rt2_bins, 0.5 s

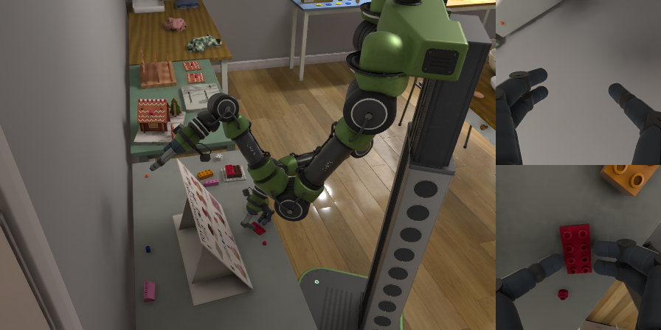R 390 79 753, 0 0 -100, -55 -84 0, 30, tips 0 -24 130, 12 23 130, -12 23 130. L 617 292 1158, 71 0 -71, 6 100 6, 70, tips 0 44 145, 12 -43 146, -12 -43 146. Base. Camera 115 1151 1843, 23 -78 -59, -96 -28 0

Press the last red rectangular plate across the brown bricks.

0 127 128 126 128 128 128 210 128 132 128 128 125 128 128 124 128 128 128 128 128 128 128 112 128 128 128 128 128 128 128 128 128 128 128 128
